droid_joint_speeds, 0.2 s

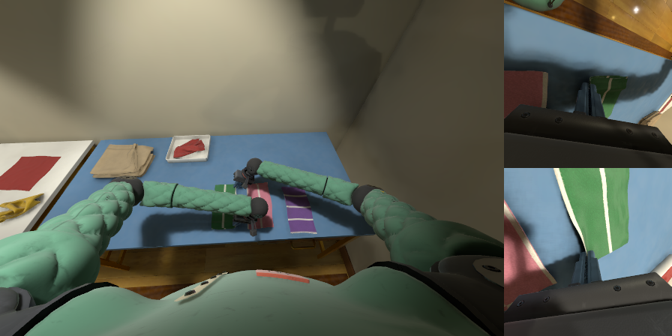R joints 40 28 -73 92 65 -55 54, 670 56 818, 0 53 -85, 1 85 53, 2. L joints 51 24 -105 110 47 -108 96, 446 59 818, 1 53 -85, 1 85 53, 2. Torso joints 916. Base. Camera 139 -5 1668, 61 -4 -79, -6 -100 0

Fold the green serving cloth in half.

[0.01, 0.01, 0.00, 0.02, 0.00, -0.02, 0.02, 0.84, 0.06, -0.01, -0.05, 0.03, 0.06, 0.03, 0.05, 0.84, -0.006, 0.000, 0.000, 0.00]
